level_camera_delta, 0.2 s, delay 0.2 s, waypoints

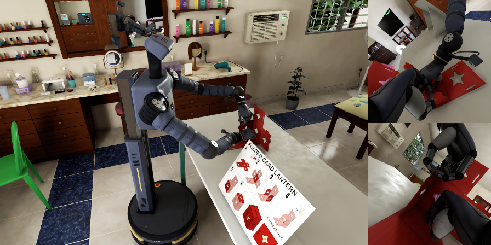R 416 899 1264, 52 79 34, 65 -62 44, 0, tips 21 44 80, 17 48 125, 6 44 74, -10 40 66, -22 39 59. L 360 813 1295, 1 100 -1, -32 1 95, 0, tips 17 -34 107, 20 -47 106, 6 -45 63, -10 -43 56, -22 -42 51. Base. Camera 917, -2 52 86, 100 3 0

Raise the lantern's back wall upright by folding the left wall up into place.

R497442470500499500500t500500500i500501500m500500500r500501500l500500501 L501505501501501501500t502483489i505519481m500500501r500500500l500500500 B500500499
